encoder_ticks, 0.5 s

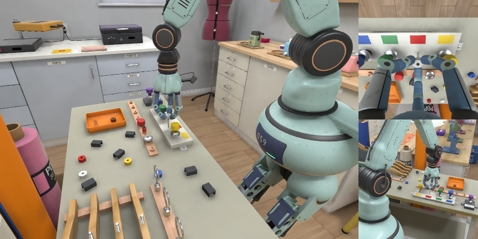R joints 19 22 120 5 30 -90, 374 -138 73, 0 0 -100, 40 91 0, 14, tips 0 -15 146, 13 7 146, -14 8 146. Torso joints 271. Base. Camera 507 478 412, -23 -84 -50, -96 26 1
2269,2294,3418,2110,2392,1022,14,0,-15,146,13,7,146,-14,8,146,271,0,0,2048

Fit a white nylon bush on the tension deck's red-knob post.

2267,2316,3419,2114,2369,1020,0,0,-5,142,1,-1,139,-1,0,139,271,0,0,2048
